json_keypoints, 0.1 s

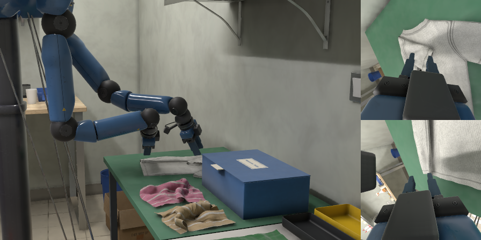R 415 -18 876, 7 71 -70, -6 -70 -71, 34. L 621 -80 875, 45 22 -87, -47 -77 -44, 34. Base. Camera 81 -1849 1334, 25 95 -18, 97 -25 0
{"right": {"points": [406.5, -102.4, 960.9, 416.2, 1.5, 895.6, 412.8, -36.6, 857.1]}, "left": {"points": [567.7, -106.5, 978.9, 608.7, -100.1, 863.2, 633.7, -59.0, 886.8]}, "base": [0.0, 0.0, 0.000]}

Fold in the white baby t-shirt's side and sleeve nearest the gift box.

{"right": {"points": [407.0, -102.5, 963.6, 416.4, 1.4, 898.4, 413.1, -36.7, 859.9]}, "left": {"points": [568.1, -106.8, 981.8, 609.2, -100.3, 866.1, 634.3, -59.3, 889.7]}, "base": [0.0, -0.1, 0.000]}
